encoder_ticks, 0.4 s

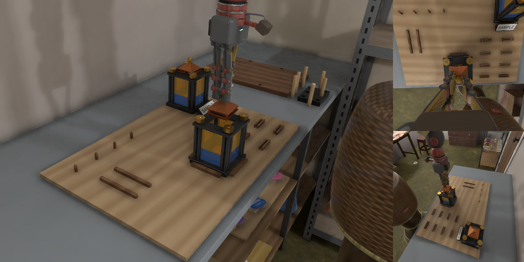R joints -31 4 35 105 0 36 22, 435 244 214, 0 0 -100, 16 -99 0, 15. Torso joints 321. Camera -21 871 546, 56 -66 -50, -74 -67 5
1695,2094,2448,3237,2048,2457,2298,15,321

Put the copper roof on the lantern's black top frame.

1695,2107,2456,3233,2047,2442,2318,9,321
